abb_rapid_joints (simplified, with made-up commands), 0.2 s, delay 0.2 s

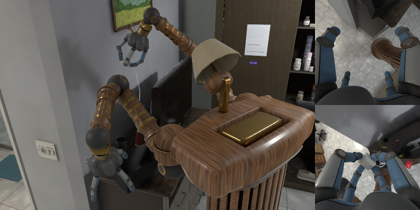R joints 11 124 -52 77 -85 105 28, 617 118 1829, 46 31 -83, -55 -64 -54, 43, tips 0 -33 178, 26 1 178, 0 30 178, -26 1 178. L joints -2 122 61 141 -131 -105 -32, 233 465 1478, 33 -23 -91, 33 -88 34, 195, tips 0 110 179, 110 0 179, 0 -110 179, -110 0 179. Torso joints 544. Camera -629 823 2220, 74 -53 -42, -60 -80 -4
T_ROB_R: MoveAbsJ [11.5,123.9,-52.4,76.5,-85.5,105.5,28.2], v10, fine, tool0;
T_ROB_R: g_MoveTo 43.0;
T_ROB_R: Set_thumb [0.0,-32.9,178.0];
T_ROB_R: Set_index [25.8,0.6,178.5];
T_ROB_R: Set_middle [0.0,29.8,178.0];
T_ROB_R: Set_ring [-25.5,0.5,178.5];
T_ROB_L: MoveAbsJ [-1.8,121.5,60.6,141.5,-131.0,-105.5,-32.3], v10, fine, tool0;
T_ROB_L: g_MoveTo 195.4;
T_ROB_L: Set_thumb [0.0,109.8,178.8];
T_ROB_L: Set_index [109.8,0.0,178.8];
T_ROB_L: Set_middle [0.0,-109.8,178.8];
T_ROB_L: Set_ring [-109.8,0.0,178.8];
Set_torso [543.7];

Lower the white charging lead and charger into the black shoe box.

T_ROB_R: MoveAbsJ [11.7,123.8,-52.4,76.6,-85.4,105.4,28.1], v10, fine, tool0;
T_ROB_R: g_MoveTo 28.6;
T_ROB_R: Set_thumb [0.0,-18.5,171.4];
T_ROB_R: Set_index [3.1,0.1,166.3];
T_ROB_R: Set_middle [0.1,9.4,167.4];
T_ROB_R: Set_ring [-3.6,-0.4,167.2];
